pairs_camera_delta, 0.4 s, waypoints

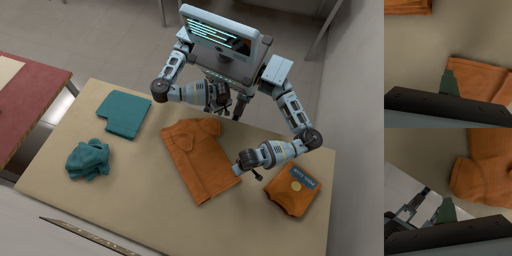R 160 -85 1334, 3 45 89, -88 44 -19, 0. L 247 225 1184, 3 45 90, -88 44 -19, 0. Base. Camera 1239, -3 -45 -89

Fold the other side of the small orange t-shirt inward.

R: position x=-2 y=+5 z=+0 grip=+15 | L: position x=-2 y=+3 z=+1 grip=+11 | base forward=+0 left=+0 turn_left=+0.0
